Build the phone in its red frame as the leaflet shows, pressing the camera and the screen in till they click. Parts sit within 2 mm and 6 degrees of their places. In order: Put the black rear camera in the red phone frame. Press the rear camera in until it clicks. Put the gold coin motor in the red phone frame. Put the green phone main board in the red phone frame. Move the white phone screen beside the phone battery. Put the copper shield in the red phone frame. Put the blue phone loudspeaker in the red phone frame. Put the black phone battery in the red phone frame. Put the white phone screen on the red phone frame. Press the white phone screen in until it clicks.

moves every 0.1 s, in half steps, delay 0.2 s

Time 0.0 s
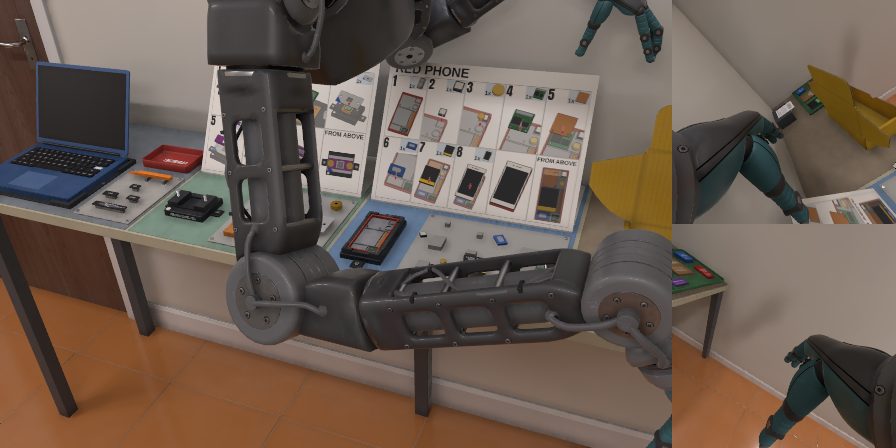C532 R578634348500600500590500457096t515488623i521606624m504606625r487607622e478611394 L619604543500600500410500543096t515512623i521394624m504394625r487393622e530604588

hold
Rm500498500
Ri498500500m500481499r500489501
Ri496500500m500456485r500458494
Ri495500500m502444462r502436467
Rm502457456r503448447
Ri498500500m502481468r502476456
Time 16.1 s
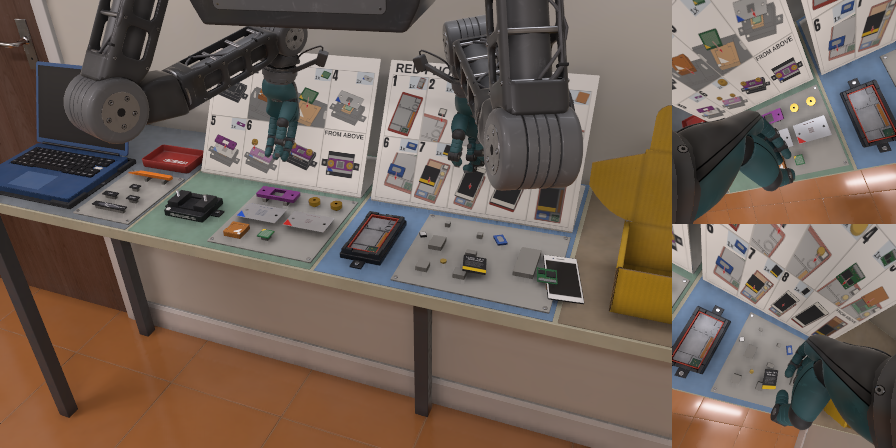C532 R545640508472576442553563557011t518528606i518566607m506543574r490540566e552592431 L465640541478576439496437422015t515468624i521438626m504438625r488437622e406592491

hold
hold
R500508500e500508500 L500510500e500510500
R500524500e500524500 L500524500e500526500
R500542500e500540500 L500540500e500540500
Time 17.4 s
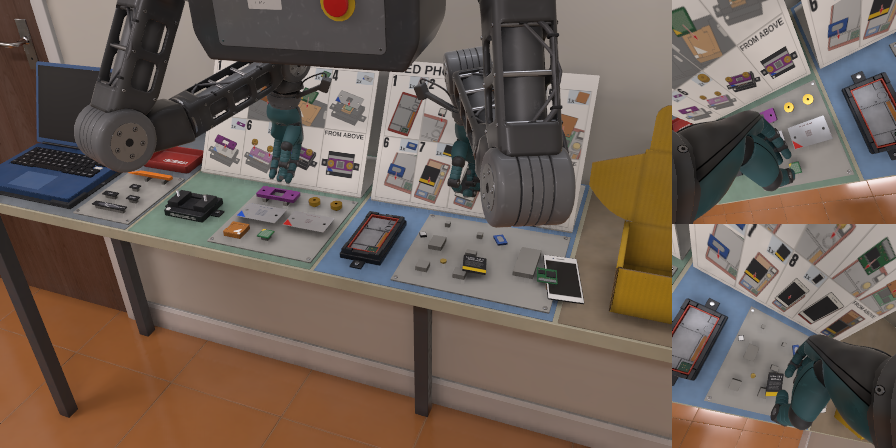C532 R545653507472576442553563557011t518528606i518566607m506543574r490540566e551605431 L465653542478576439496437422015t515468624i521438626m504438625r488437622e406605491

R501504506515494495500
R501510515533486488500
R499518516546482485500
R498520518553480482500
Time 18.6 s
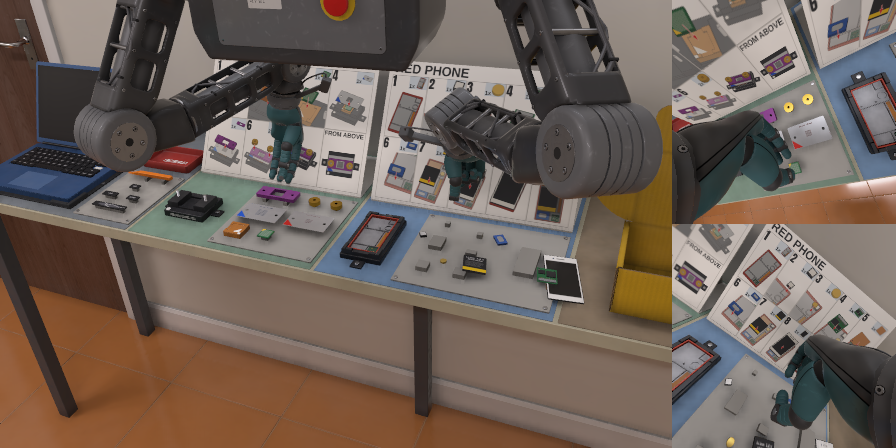C532 R546656517500600500539500592011t517528606i518566607m506543574r490540566e564584411 L465653542478576439496437422015t515468624i521438626m504438625r488437622e406604491

hold
R498498500500504500500 L500504500
R498496502500508500500 L500508502
R496494501500510500500 L497510504
R496496501500510500500 L497508504
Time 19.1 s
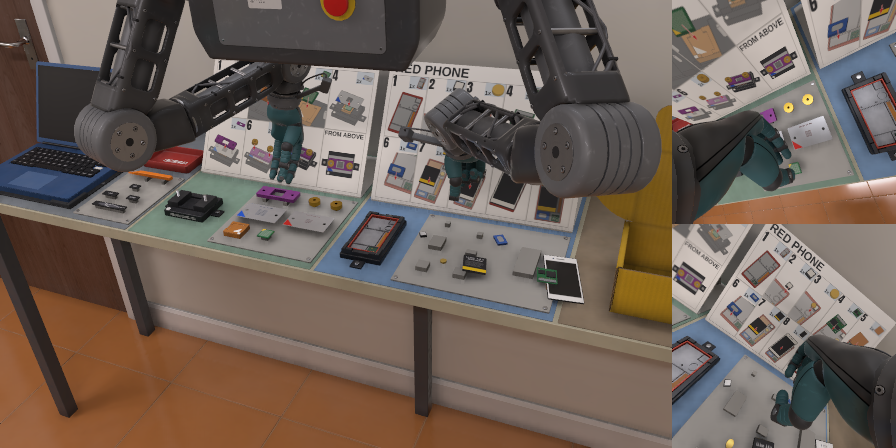C532 R546656517500600500541500591011t517528606i518566607m506543574r490540566e563583411 L465653542478576440496437422015t515468624i521438626m504438625r488437622e406604491

R496496501500510500500 L500508502
R496496501500512500500 L500508502
R493494503500514500500e475506503 L500510502502502500500
R491494504500518500500e482512508 L497510504
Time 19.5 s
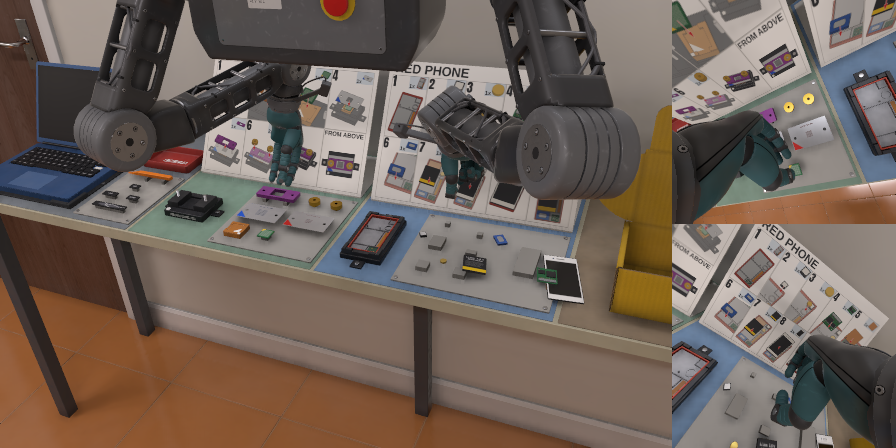C532 R545655518500600500547500588011t517528606i518566607m506543574r490540566e558584410 L465655542478576439496437422015t515468624i521438626m504438625r488437622e406604492

R491494506500520500500e487518512 L498508502
R489496506500522500500e477516512 L500508502
R489496506500522500500e465512511 L500508502
R487496505500522500500e469514512 L499510504
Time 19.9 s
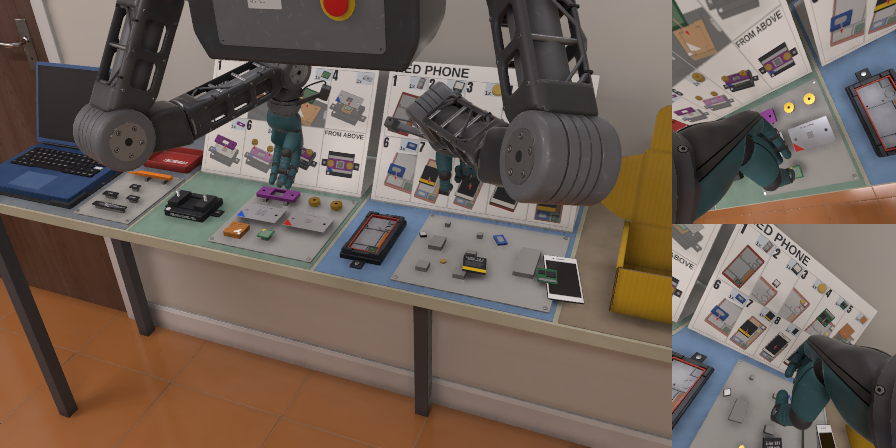C532 R543654518500600500558500581011t517528606i518566607m506543574r490540566e554586411 L464657543477577440495438422015t515468624i521438626m504438625r488437622e406604492

R486500507500524500500e480520516 L497510504
R486502507500524500500e472520519 L500508502
R484502507500526500500e459516518 L500508502500502500500
R484504507500526500500e465518519 L498510502
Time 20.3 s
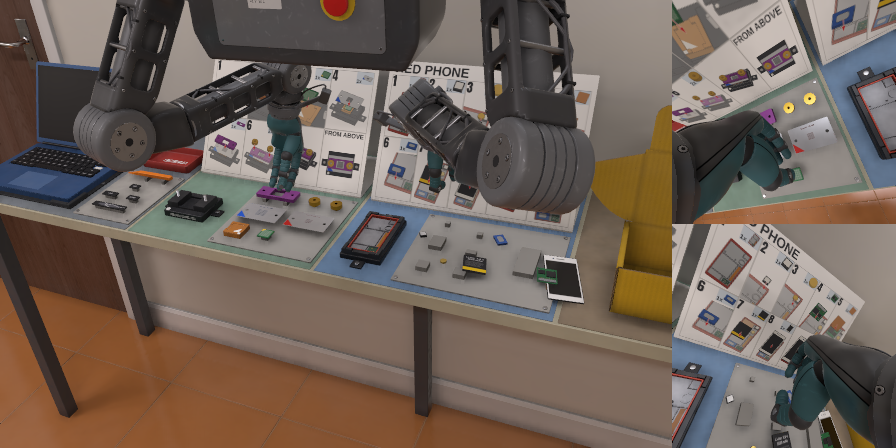C532 R541654520500600500571500571011t517528606i518566607m506543574r490540566e548589414 L464659543477577440495438422015t515468624i521438626m504438625r488437622e406605492

R484506507500526500500e483524525 L498508502
R486510507500526500500e494528527 L500508502
R484514507500526500500e498530530 L500508502
R486518509500526500500e497530532 L499510504
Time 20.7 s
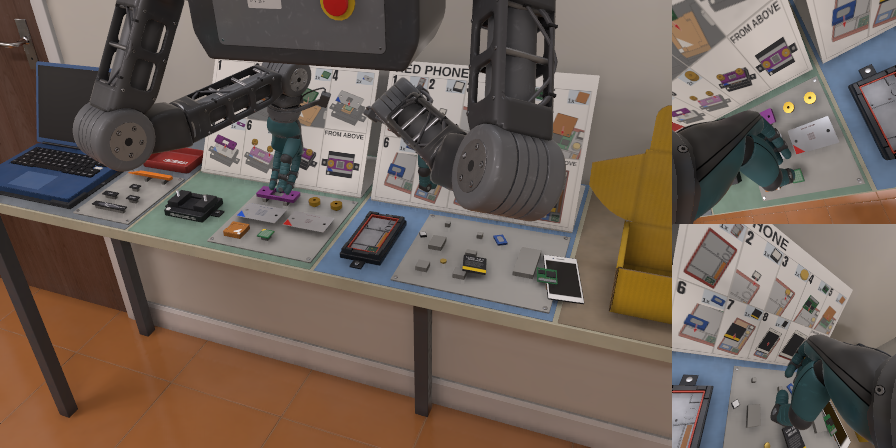C532 R537655521500600500582500557011t517528606i518566607m506543574r490540566e542593418 L464660544476577440495438422015t515468624i521438626m504438625r488437622e406605493

R486520509500526500500e497530534 L499510504
R484522507500524500500e499530535 L500508502
R487524505500522500500e503528533 L498508502
R489526506500522500500e507528534 L498508502
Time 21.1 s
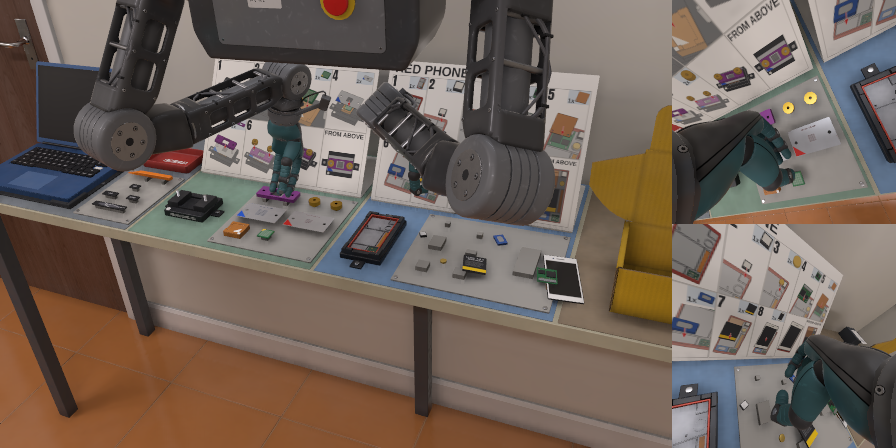C532 R534658523500600501591499541011t517528606i518566607m506543574r490540566e542599425 L464662544476577440495438422015t515468624i521438626m504438625r488437622e406605493

R491530504500520500500e508524532 L500510502502502500500
R491532504500518500500e497518526 L500508502
R493534503500516500500e483512521 L498508502
R493534505500516502500e478508518 L498508502
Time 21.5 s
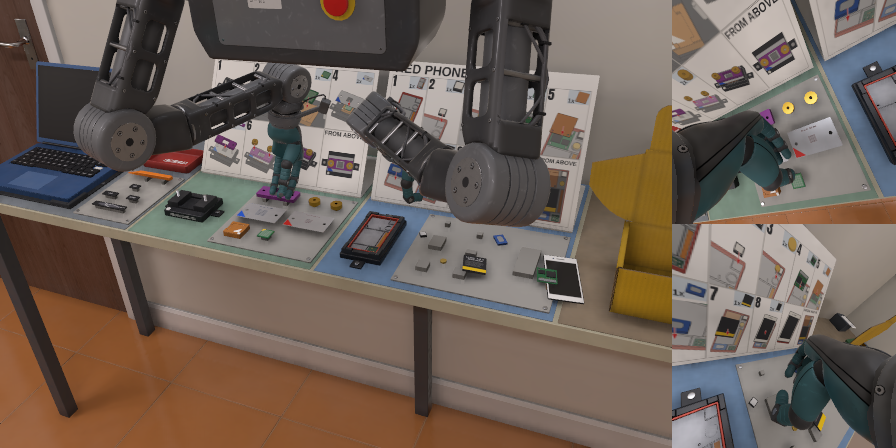C532 R532664524501600501596499527011t517528606i518566607m506543574r490540566e543604432 L463664545476577441494438421015t515468624i521438626m504438625r488437622e406605493

R493530503500514502500 L499510504
R495526503500510500500 L499510504
R498524502500506500500 L500510502
R498522502500506500500 L500508502
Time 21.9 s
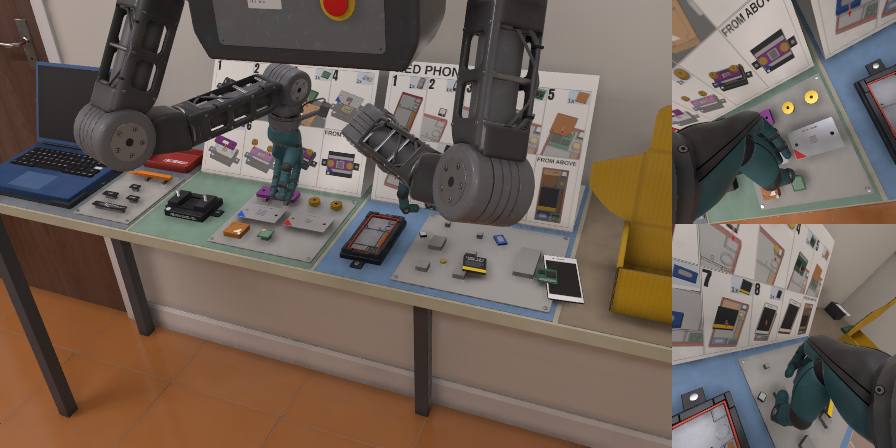C532 R531671524500600501599500517011t517528606i518566607m506543574r490540566e539606435 L463666545476577441494438421015t515468624i521438626m504438625r488437622e406605494

R498520500500506500500 L500508502
R498520500500504500500 L497508504
R498516500500504500500e506506509 L498508502500502500500
R500512500e514508511 L500508502
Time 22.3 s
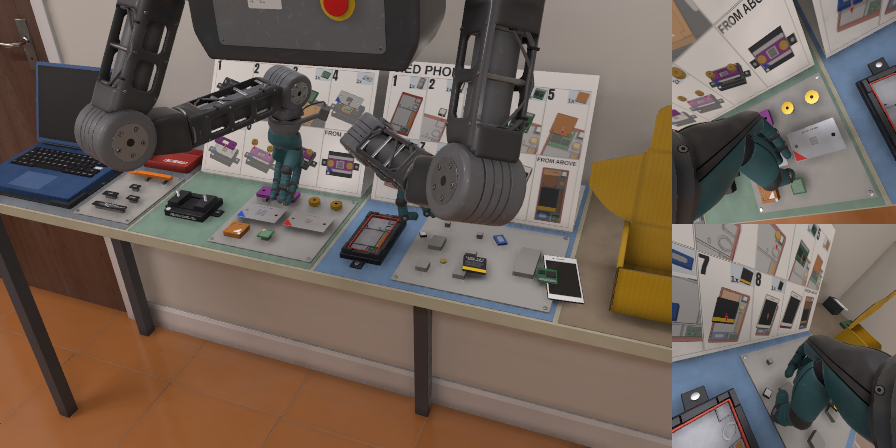C532 R530675525500600501599500513011t517528606i518566607m506543574r490540566e537607437 L463668546476577441494438421015t515468624i521438626m504438625r488437622e406605494

R500510502e518510512 L500508502
R500510500500502500500e516508510 L499510504
R500510500e509506508 L497510504502500500500
R500508500e503504505 L499508504
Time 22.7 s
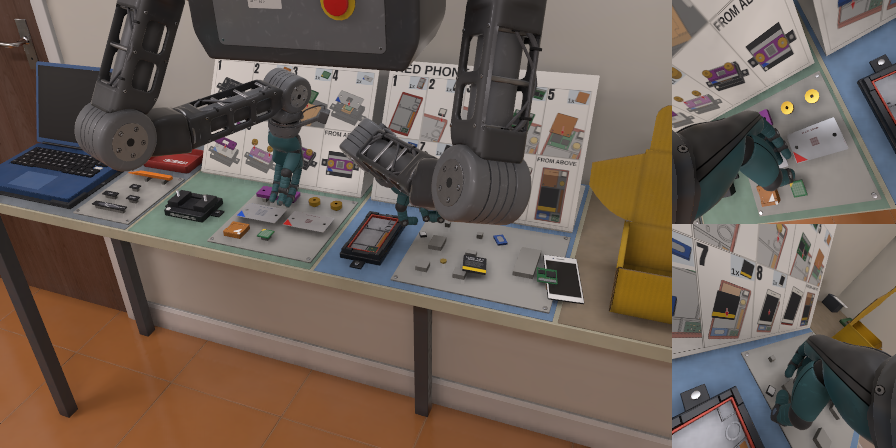C532 R530678525500600501599499511011t517528606i518566607m506543574r490540566e539608439 L463669546475577441493438422015t515468624i521438626m504438625r488437622e406605494

hold
L500502500
hold
R500500500
hold
R501506504500498500500
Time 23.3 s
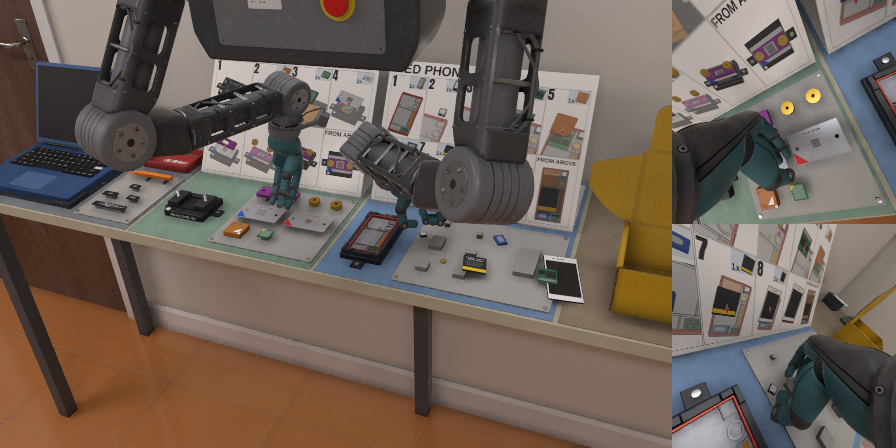C532 R530679525500600501599500510011t517528606i518566607m506543574r490540566e540609440 L462671547475578442493439421015t515468624i521438626m504438625r488437622e406606495

R502518509498494502500
R502524509498492502500
R501522504
R502518500
R500514500
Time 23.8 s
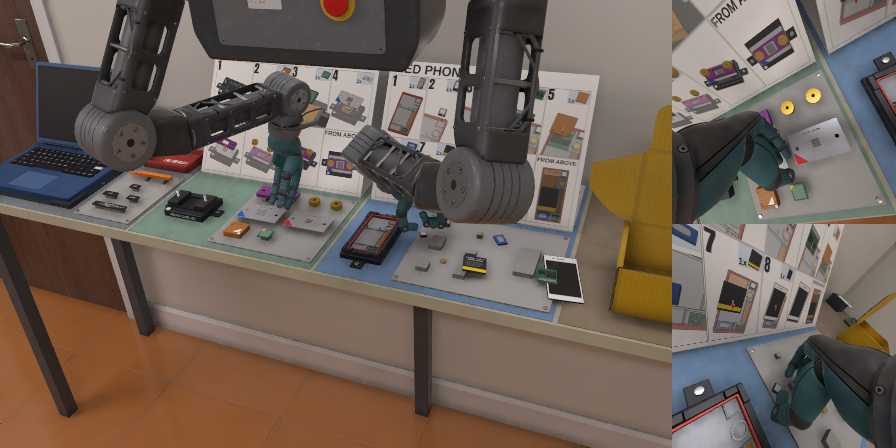C532 R530682526500600500599500513011t517528606i518566607m506543574r490540566e541610442 L462671547475578442493439421015t515468624i521438626m504438625r488437622e405606495

R500512502
R500512500e512504509
R500512500e516506510
hold
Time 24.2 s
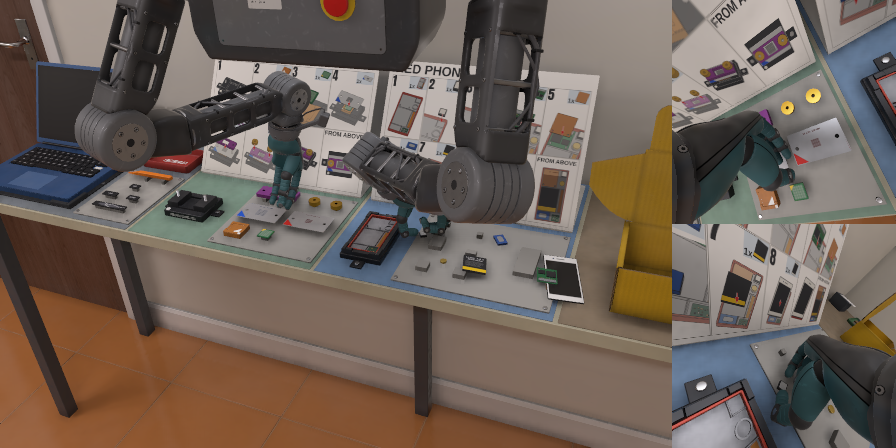C532 R530685526500600500599500514011t517528606i518566607m506543574r490540566e541610442 L462671547475578442493439421015t515468624i521438626m504438625r488437622e405606495

hold
Ri500501502
Rt500499501
Rt500504501i500496502
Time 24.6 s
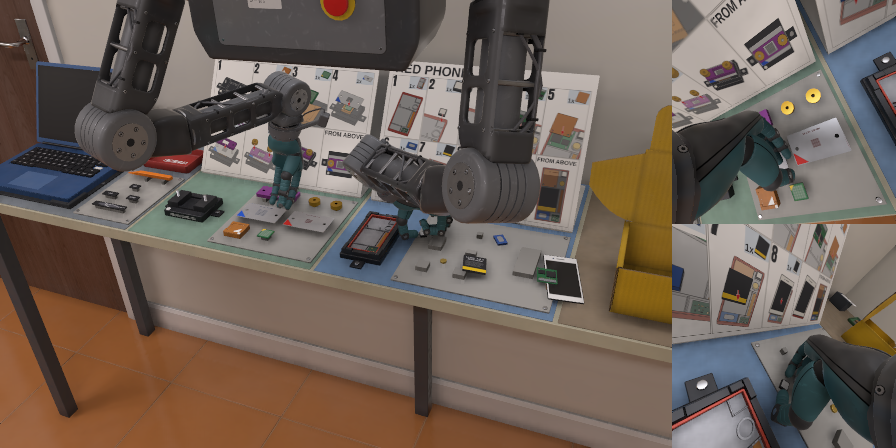C532 R530686526500600500599500514011t517528606i518566607m506543574r490540566e543611443 L462671547475578442493439421015t515468624i521438626m504438625r488437622e405605495

R500500500i500496501
R500496500i500496501
Rt500503500i500495500
Ri500495500
Rt500502500i501495500
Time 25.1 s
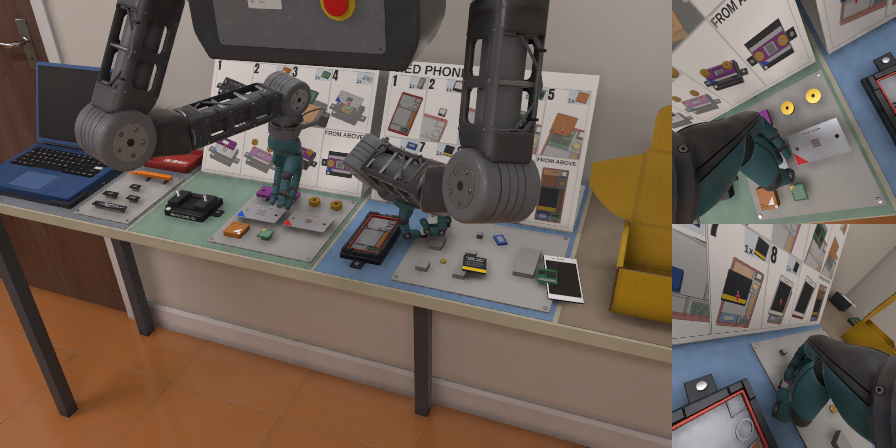C532 R530685526500600500599500514006t517532607i518562608m506543574r490540566e543611443 L462671547475578442493439421015t515468624i521438626m504438625r488437622e406606495

Rt500502500i500495500
Rt500499499i500499499
Rt501502498i501497498m500500499r500500498
Rt501504497i501495497m500500497r500500497
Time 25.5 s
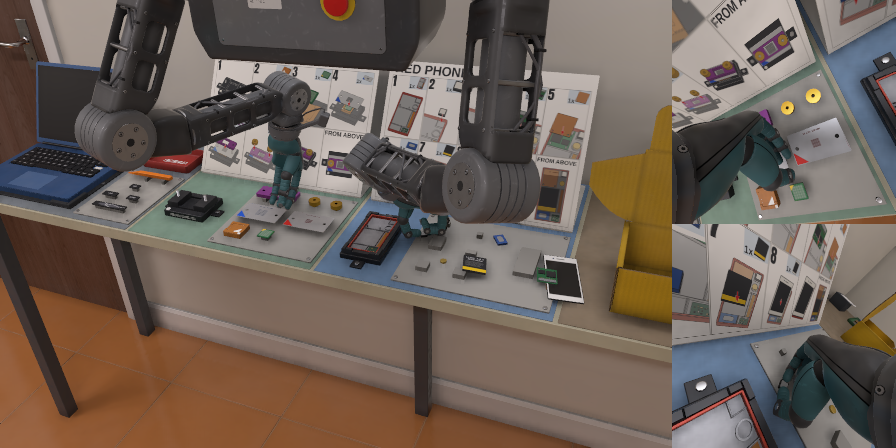C532 R530685526500600500599500514002t517533607i518558609m506543574r490540566e543611443 L462671547475578442493439421015t515468624i521438626m504438625r488437622e405606495

Rt501503498i501497498
Rt500504498i500495498m500500497r500500497
Rt500505498m500500497r500500497
Ri501494497m500500497
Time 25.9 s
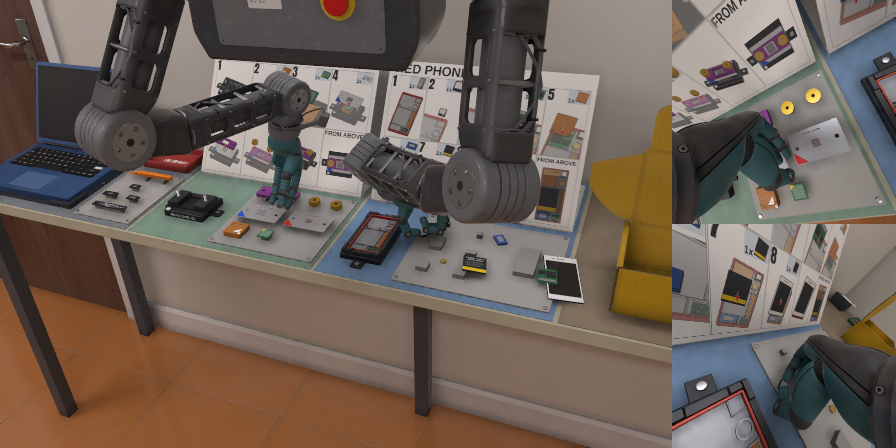C532 R530685526500600500599500514002t518534606i519558608m506543571r490540564e543611443 L462671547475578442493439421015t515468624i521438626m504438625r488437622e405606495

R500496500t500506497i501493496m500500497r500500497
R500488500
R498478500500496500500m500500497r500501497
R496468501500490500500
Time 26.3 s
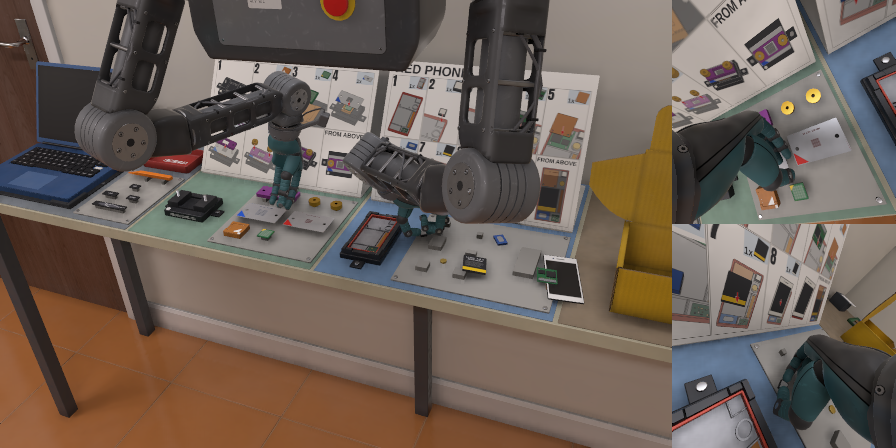C532 R530685526500600500599500514002t518534606i518557608m506543568r490540560e543611443 L462671547475578442493439421015t515468624i521438626m504438625r488437622e405606495

R491464506500474498500m500500497r500501498
R478466516500454498500
R468474524500438498500m500501498r500501498
R463482529502428498500e564506507
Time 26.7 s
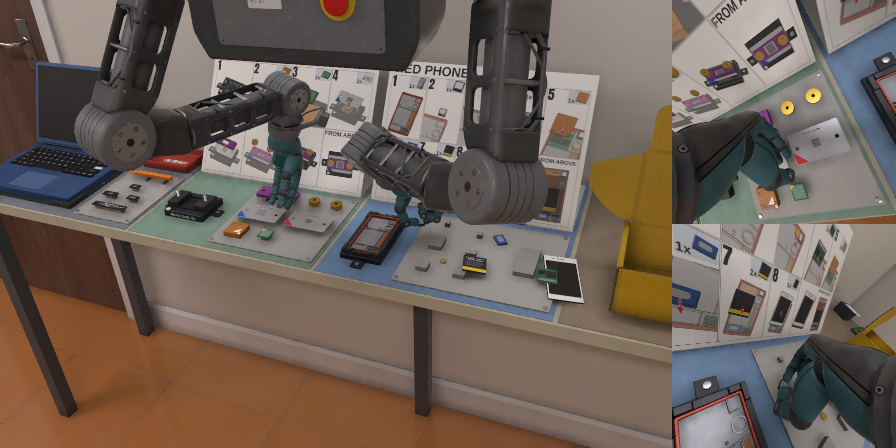C532 R529678527500600500596500526002t517534606i518557608m506544565r490541557e545610441 L462671547475578442493439421015t515468624i521438626m504438625r488437622e405606495

R461490531502426498500e569506514
R461498529502426498500e567504520
R464504525502434498500
R474508519502446498500
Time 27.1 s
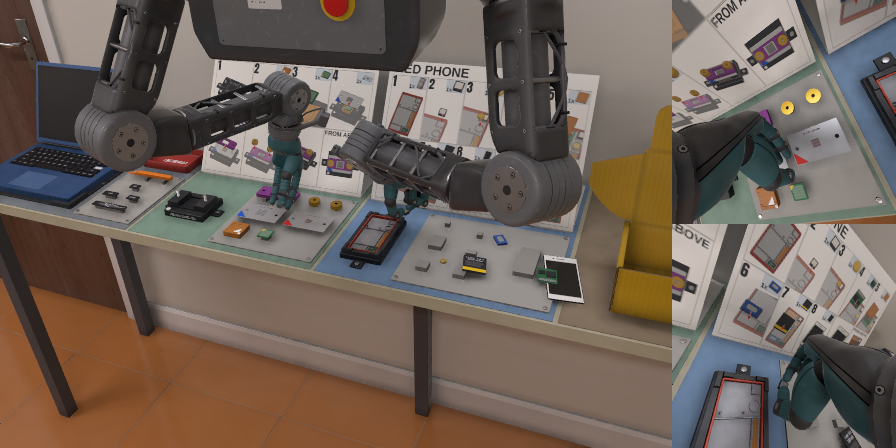C532 R521675533502600502572498569002t517534606i518557608m506544563r490542556e556611442 L462671547475578442493439421015t515468624i521438626m504438625r488437622e405606495

R483512511502462500500
R492514507502476502500
R498516502
R500514500500496500500
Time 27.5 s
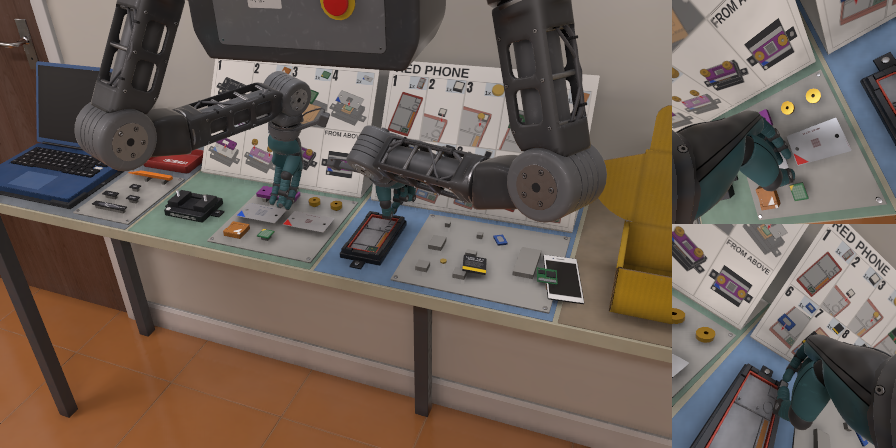C532 R516677536502600504545496589002t517534606i518557608m506544563r490542556e566611446 L462671547475578442493439421015t515468624i521438626m504438625r488437622e406605495

R500510500
R500508500
hold
R500502500
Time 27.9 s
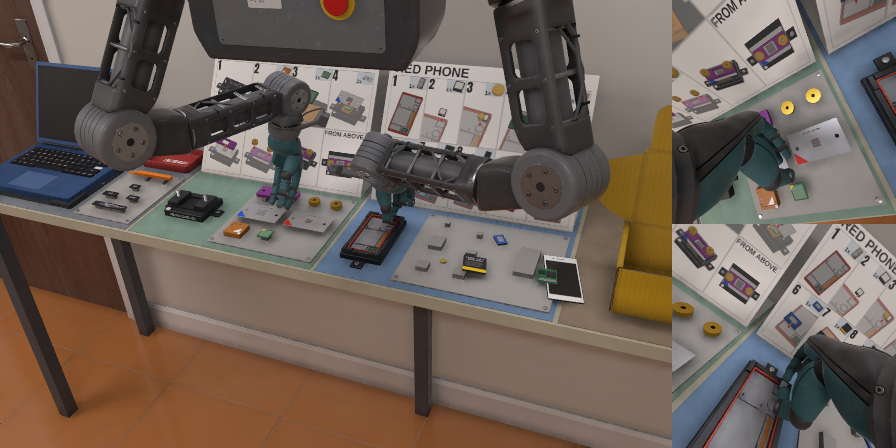C532 R516679536502600504541496591002t517534606i518557608m506544563r490542556e567612447 L462671547475578442493439421015t515468624i521438626m504438625r488437622e406605495

hold
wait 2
R500506500502498498500
R500510498505496497500
R500510498505498497500
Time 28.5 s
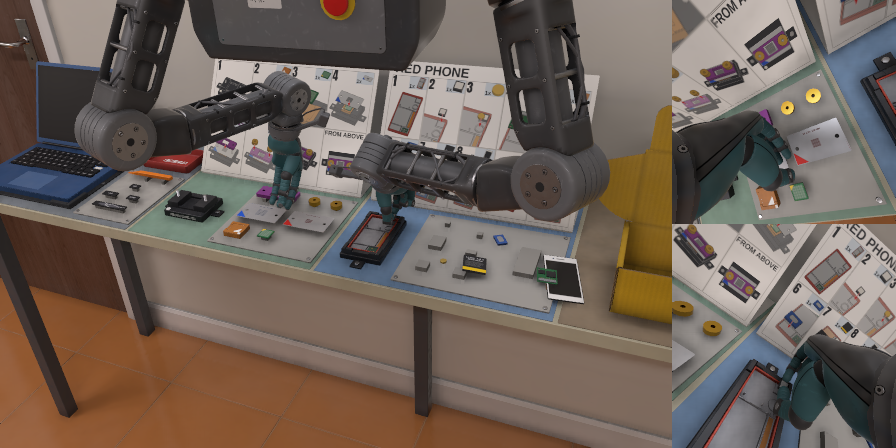C532 R516680536502600504541496591002t517534606i518557608m506544563r490542556e567612447 L462671547475578442493439421015t515468624i521438626m504438625r488437622e406605495

R500506498504500499500
R502502500502500498500
R504502501504500499500
R504502501509500496500
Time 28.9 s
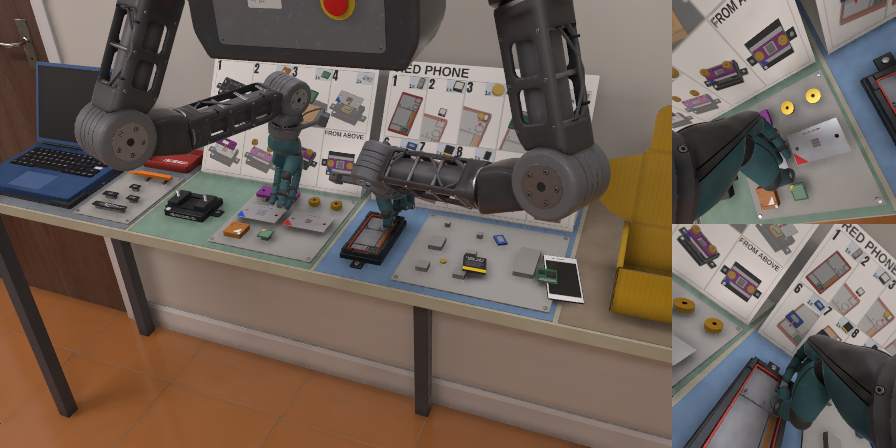C532 R516681536503600507540492591002t517534606i518557608m506544563r490542556e567611447 L462671547475578442493439421015t515468624i521438626m504438625r488437622e406605495

R500504498516500493500
R498506498516500491500
R498506498514500493500
R498504498509500496500
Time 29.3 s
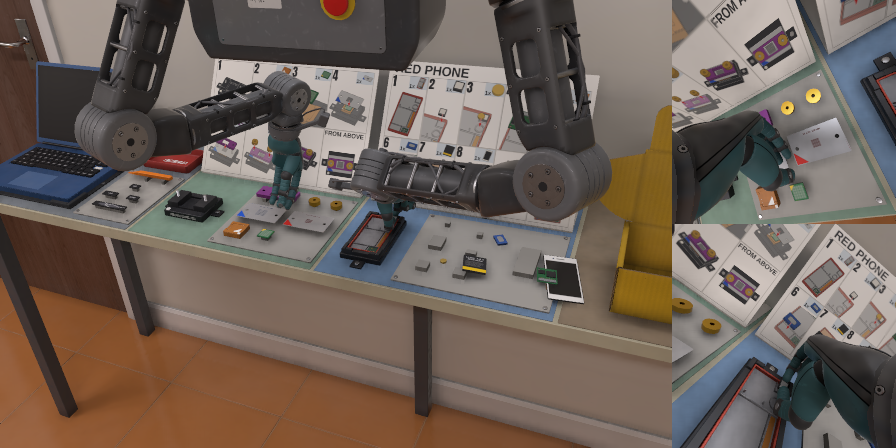C532 R517682536507599515540484590002t518534606i518557608m506544563r490542556e568611446 L462671547475578442493439421015t515468624i521438626m504438625r488437622e406605495

hold
hold
hold
R502504498491500502500
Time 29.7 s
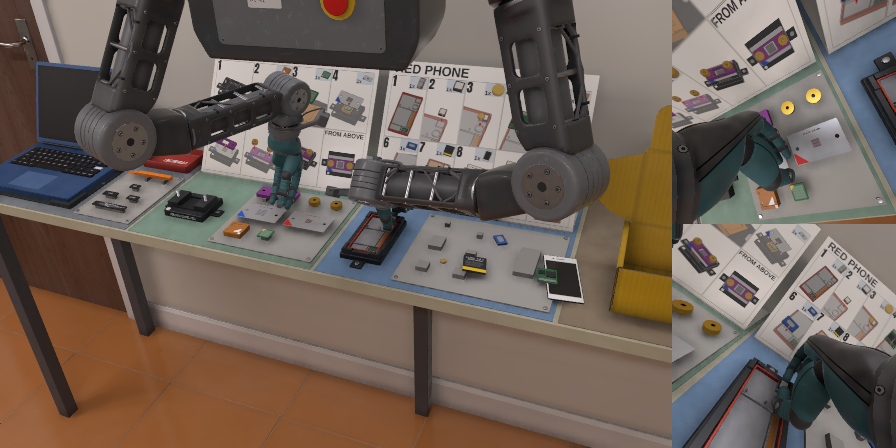C532 R517681536509598520539478589002t518534606i518558608m506544563r490542556e567611445 L462671547475578442493439421015t515468624i521438626m504438625r488437622e406605495

R500502498484500507500
R500498498480502510500
R498498498482502508500e505504507
R498498500489500506500
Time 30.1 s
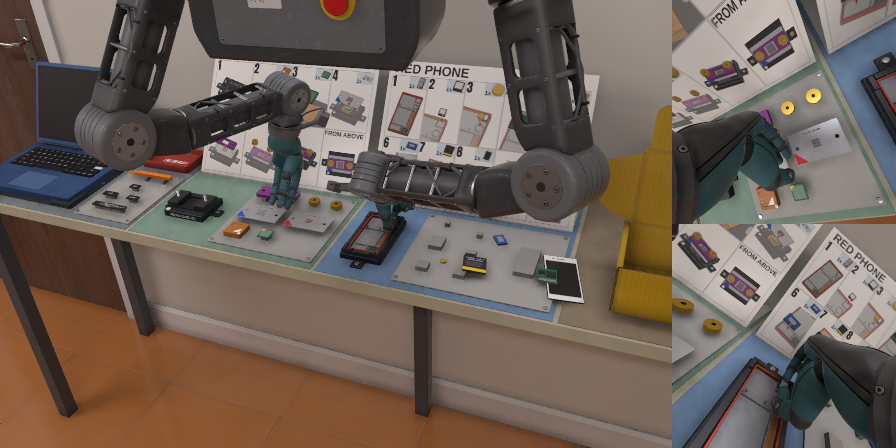C532 R517681536505599511540488591002t518534606i518558608m506544563r490542556e567611446 L462671547475578442493439421015t515468624i521438626m504438625r488437622e406605495

hold
R500500500500500500500
R502502500502500498500
R504502501
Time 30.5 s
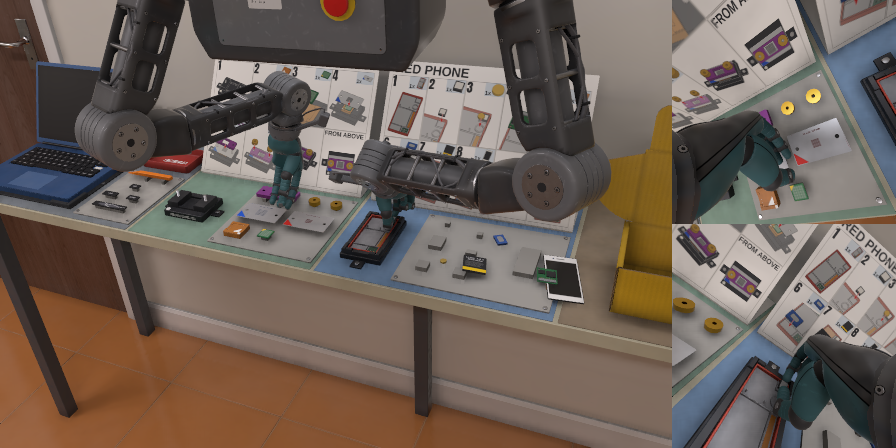C532 R516681536503600506541493591002t518534606i518558608m506544563r490542556e568612447 L462671547475578442493439421015t515468624i521438626m504438625r488437622e405606495

R506502501504500499500
R506502501509500496500
R502504498516500493500
R500506498516500491500
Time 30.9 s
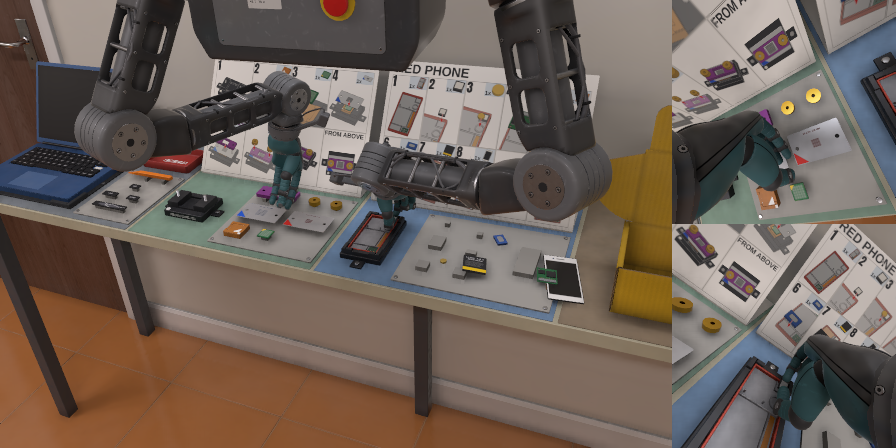C532 R517681536504599510541489591002t518534606i518557608m506544563r490542556e568611446 L462671547475578442493439421015t515468624i521438626m504438625r488437622e405606495

R501506496514500493500
R500506498509500496500
R500506498
hold
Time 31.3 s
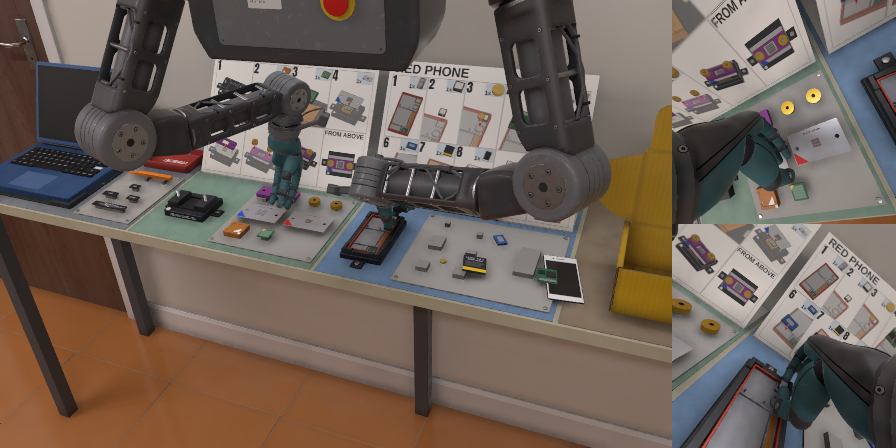C532 R517681536509598519540479589002t518534606i518558608m506544563r490542556e567611445 L462671547475578442493439421015t515468624i521438626m504438625r488437622e405606495

hold
R502504498t500503499i501496498
R502500498t500499500i500499500
Rt500498500i500502500
R502498498t500496500i500504500
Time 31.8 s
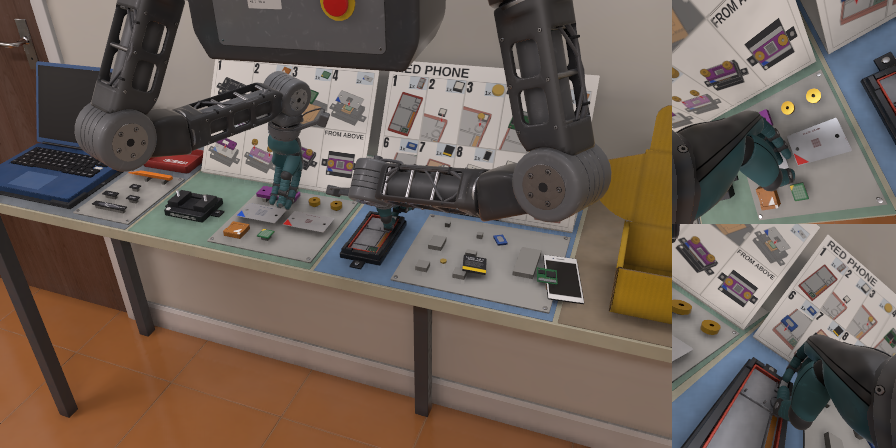C532 R517681536509598519540479589002t518534606i518558608m506544563r490542556e567611445 L462671547475578442493439421015t515468624i521438626m504438625r488437622e405606495

R500496498
R500492498498500500500
R502488500489500504500
R505482505480500510500t499501500i499501500m500500502r500499502
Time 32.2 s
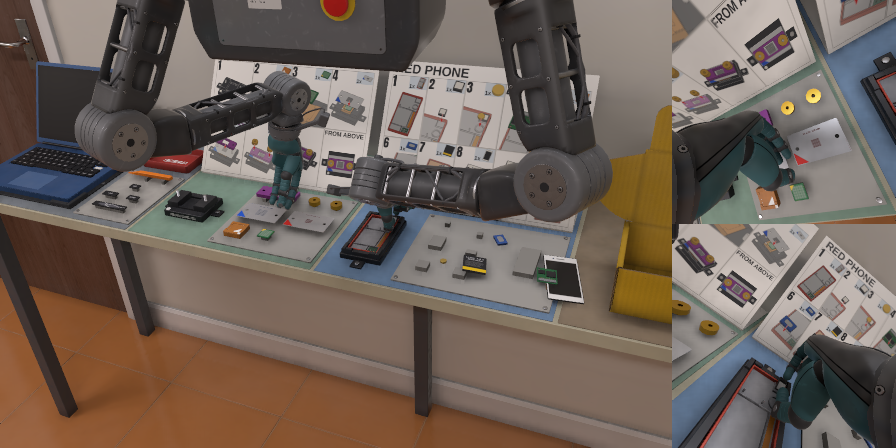C532 R517681536509598520540478589007t518531606i518561608m506544563r490542556e568611445 L462671547475578442493439421015t515468624i521438626m504438625r488437622e405606495

R507480506475500513500m500499506r500499505
R505482503475500513500m500500506r500498508
R502488500484500509500m500500506
Rm500500505r500499505
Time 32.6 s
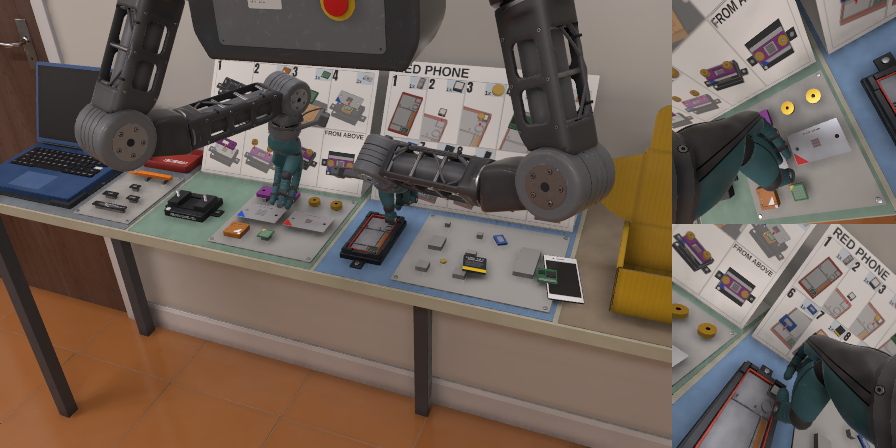C532 R518677536503600506541494591007t517531606i518562608m506544567r490541559e568611445 L462671547475578442493439421015t515468624i521438626m504438625r488437622e405606495

Rm500500502
Rm500500502r500500502
Rm500500502
R501502504t500492500i499507499
R502506511
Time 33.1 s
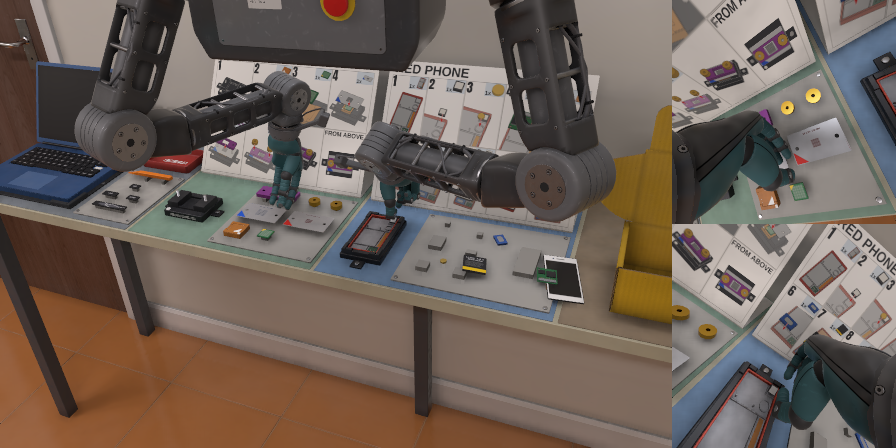C532 R518676536500600501541499591007t517531606i518563608m506544572r490540565e568611445 L462671547475578442493439421015t515468624i521438626m504438625r488437622e405606495

R503510517i499506500
R503510517
R503510517
R503512515
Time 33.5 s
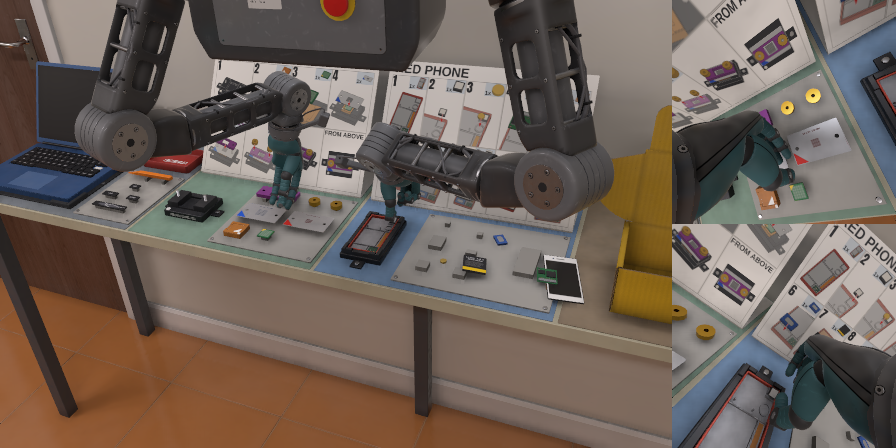C532 R518677538500600501541499591017t517524606i517569607m506544574r490540566e568612447 L462671547475578442493439421015t515468624i521438626m504438625r488437622e405606495

R503512513
R501512506
R500510502
R500510500
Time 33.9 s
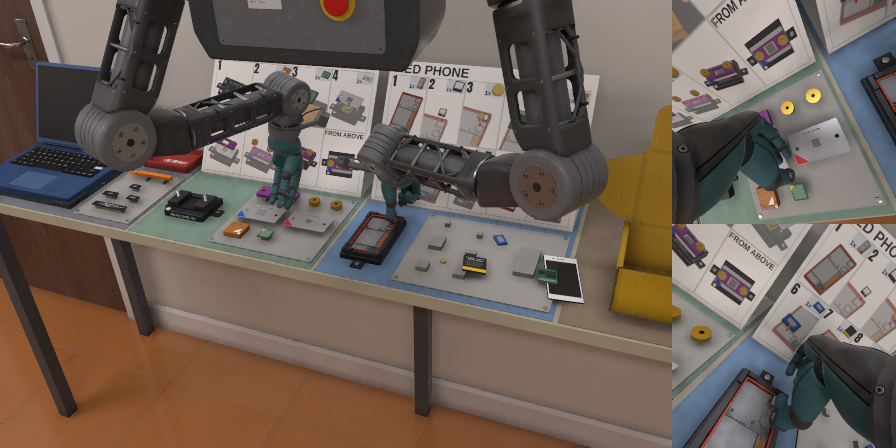C532 R519680541500600501541499591018t517524606i517570608m506544574r490540566e567613449 L462671547475578442493439421015t515468624i521438626m504438625r488437622e405606495

R500510500
R502512500t500500501
R502512500
hold
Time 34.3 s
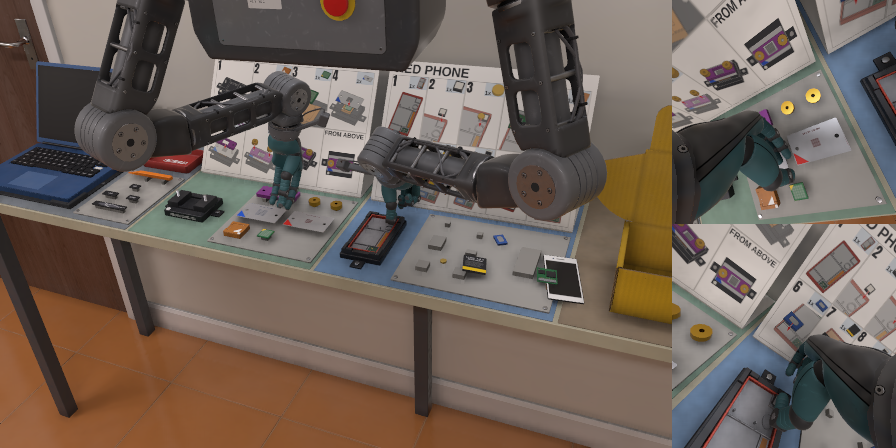C532 R519681541500600501541499591017t517524605i517570608m506544574r490540566e567613449 L462671547475578442493439421015t515468624i521438626m504438625r488437622e405606495

Rt501498503
hold
R502510498t501498504
Rt501497505
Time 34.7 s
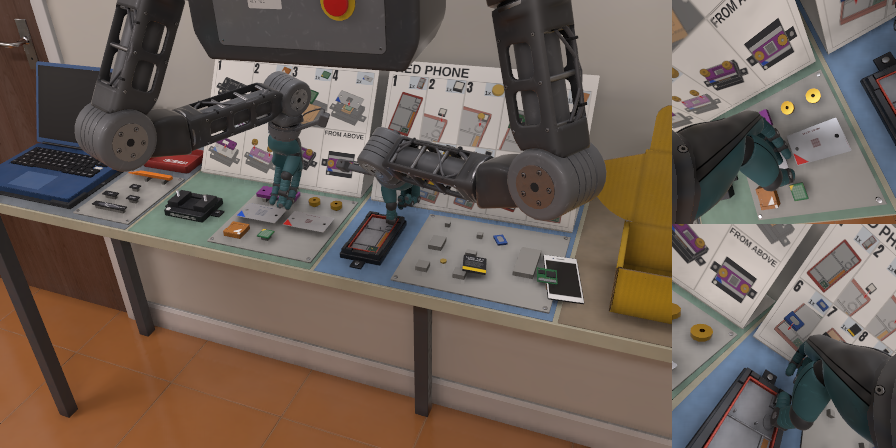C532 R519681541499600501541499591016t516525604i517570608m506544574r490540566e567613449 L462671547475578442493439421015t515468624i521438626m504438625r488437622e405606495

R502512498
R502516498t502496505
R502520498
R503522496t502496506
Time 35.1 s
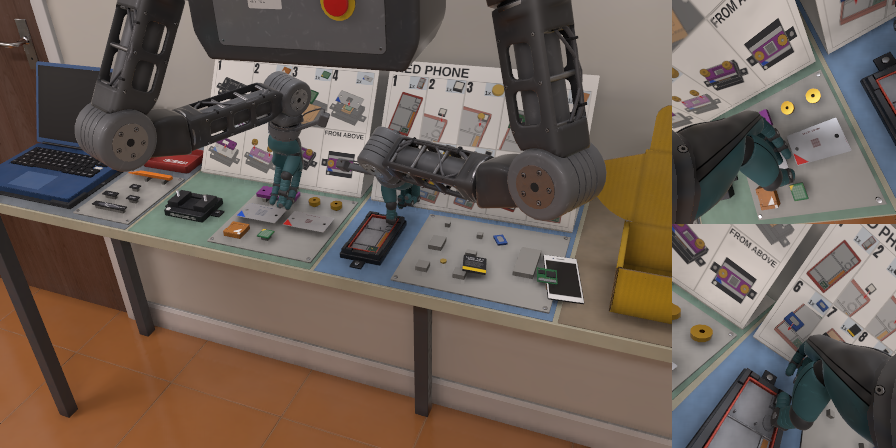C532 R519681541499600501541499591016t516525604i517570608m506544574r490540566e567613449 L462671547475578442493439421015t515468624i521438626m504438625r488437622e405606495

R503524496t502495506e505502507
R504526499t503495507
hold
Rt504494507
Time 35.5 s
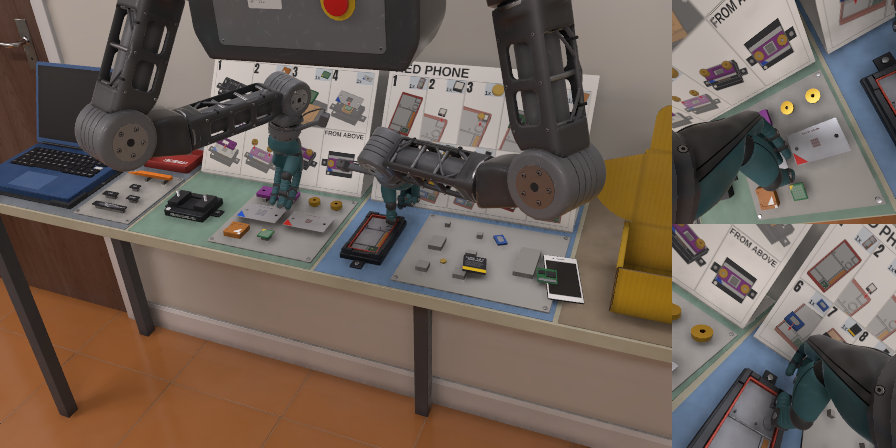C532 R518681541499600501541500591016t515525604i517570608m506544574r490540566e567613450 L462671547475578442493439421015t515468624i521438626m504438625r488437622e406606495

hold
hold
R505528497t505493508
hold
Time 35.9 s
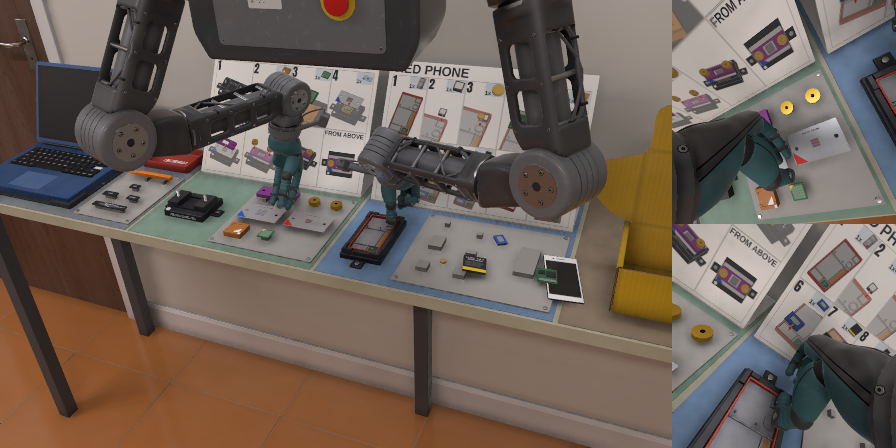C532 R518681541499600501541500591016t516525604i517570608m506544574r490540566e567613450 L462671547475578442493439421015t515468624i521438626m504438625r488437622e406606495

R505530497
hold
Rt505493508
hold
Rt505492508
R503522496t502501505i500495500
R503506496t501502503
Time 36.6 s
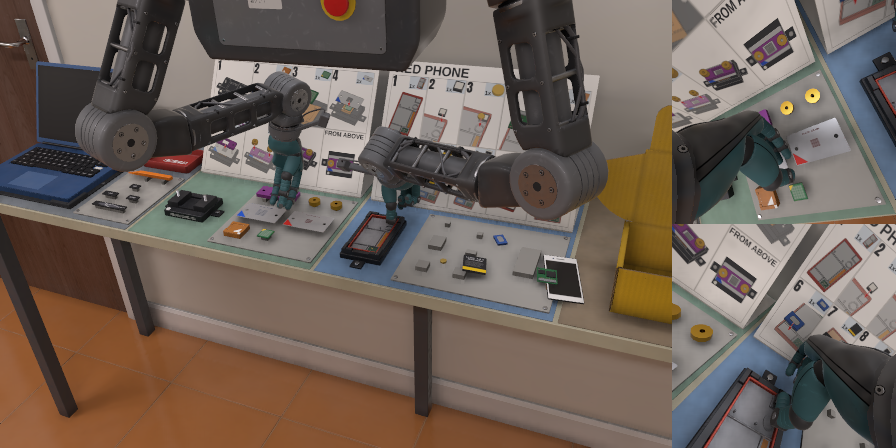C532 R519681541499600501541500591016t516525604i517570608m506544574r490540566e568613450 L462671547475578442493439421015t515468624i521438626m504438625r488437622e406606495

R503496496
R502490498t501502502i500499500
R501488496t500499500i501498499
R498486491t500506497i501492496m500500498r500500498
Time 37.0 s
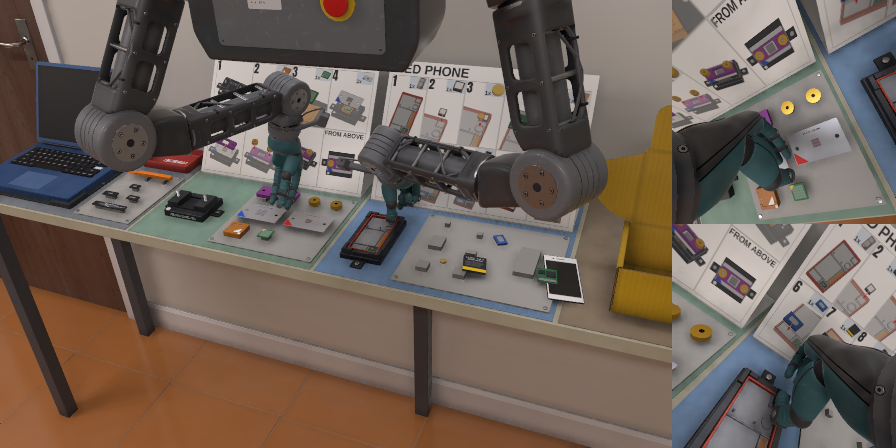C532 R519680541500600500541500591012t517527606i517565608m506544574r490540566e568613450 L462671547475578442493439421015t515468624i521438626m504438625r488437622e405606495

R495488487t501512495i503487494m500500497r500500497
R495488485t500501500i500499500m500500501r500500501
R495488485t500497502i499507503m500500502r500500502
R495488485
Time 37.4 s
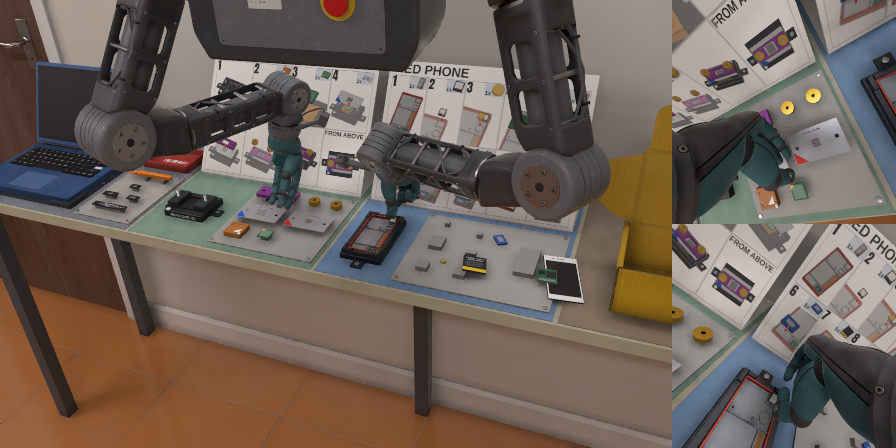C532 R518678539500600501541499591000t518534603i520556604m506544572r490540564e568612448 L462671547475578442493439421015t515468624i521438626m504438625r488437622e405606495

R497490487
hold
hold
hold
